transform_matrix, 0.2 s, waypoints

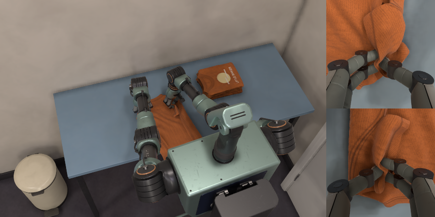R 628 -77 22, 0 5 -100, -25 97 5, 0, tips 0 -5 142, 12 8 145, -12 8 145. L 634 82 28, 1 -5 -100, -9 100 -5, 0, tips 0 5 142, 12 -8 145, -12 -8 145. Base. Camera -356 367 1616, 51 -20 -84, -36 -93 1
right matrix: -0.968 -0.251 -0.004 0.628 -0.251 0.967 0.048 -0.077 -0.008 0.048 -0.999 0.022; gripper: 0.000; thumb: 0.000 -0.005 0.142; index: 0.012 0.008 0.145; middle: -0.012 0.008 0.145
left matrix: -0.996 -0.085 0.007 0.634 -0.086 0.995 -0.046 0.082 -0.003 -0.047 -0.999 0.028; gripper: 0.000; thumb: 0.000 0.005 0.142; index: 0.012 -0.008 0.145; middle: -0.012 -0.008 0.145
base: 0.000 0.000 0.000

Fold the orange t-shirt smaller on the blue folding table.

right matrix: -0.962 -0.273 0.001 0.627 -0.272 0.961 0.054 -0.071 -0.016 0.052 -0.999 0.029; thumb: 0.000 0.010 0.133; index: 0.012 -0.007 0.138; middle: -0.012 -0.007 0.138
left matrix: -0.998 -0.067 -0.004 0.634 -0.067 0.997 -0.049 0.085 0.007 -0.049 -0.999 0.039; thumb: 0.000 -0.010 0.133; index: 0.012 0.007 0.138; middle: -0.012 0.007 0.138
